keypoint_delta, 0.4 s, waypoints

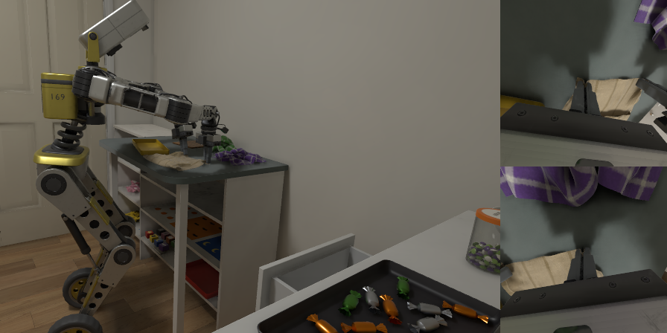R -164 329 1459, 0 100 1, 77 0 -64, 2. L -282 321 1559, 20 95 -24, 66 -31 -68, 2. Base. Camera 1142, 2 23 97, 100 -7 0

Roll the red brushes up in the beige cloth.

R517497481470492534473501525 L513497500488508516493503511 B500500500
